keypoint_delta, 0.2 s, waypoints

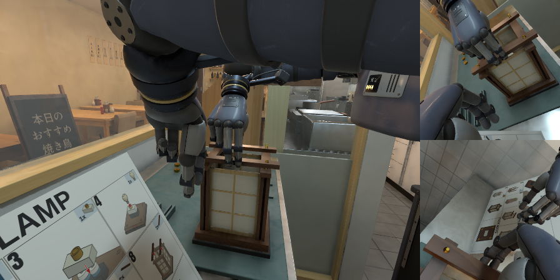R 58 152 444, 3 100 -2, -29 -1 -96, 17, tips 15 29 124, 23 60 126, 6 61 125, -10 43 56, -22 41 51. L -25 136 292, 0 100 0, -5 0 -100, 20, tips 15 -29 124, 24 -65 125, 6 -64 125, -10 -40 66, -21 -39 60. Base. Camera 380, 1 24 97, 100 -2 0

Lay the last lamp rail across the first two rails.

R500506501495500485503500513t504521494i498487495m499492496r500499500l500500500 L500500500501500495501500504t500500500i500500500m500500500r500500499l501500499 B500500500
